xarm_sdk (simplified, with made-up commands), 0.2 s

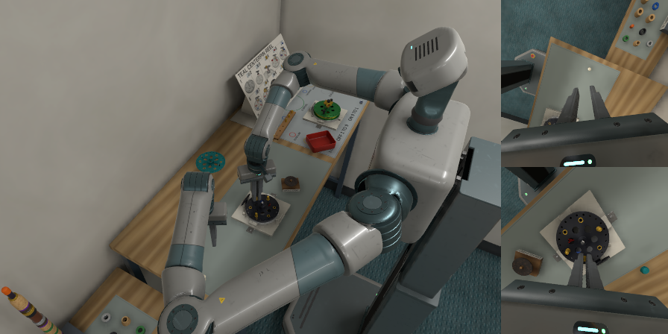R 487 -1 49, 0 0 -100, 71 71 0, 7. L 485 310 181, 0 0 -100, 87 50 0, 27. Base. Camera 85 754 1139, 33 -59 -73, -87 -49 -1
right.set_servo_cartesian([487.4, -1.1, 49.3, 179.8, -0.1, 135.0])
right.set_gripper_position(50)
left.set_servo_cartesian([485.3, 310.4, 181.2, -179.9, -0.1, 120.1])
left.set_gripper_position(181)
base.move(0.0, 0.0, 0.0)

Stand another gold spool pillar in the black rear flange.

right.set_servo_cartesian([488.0, -1.5, 49.5, 179.8, -0.1, 135.0])
right.set_gripper_position(116)
left.set_servo_cartesian([485.3, 310.3, 181.2, -179.8, -0.1, 120.1])
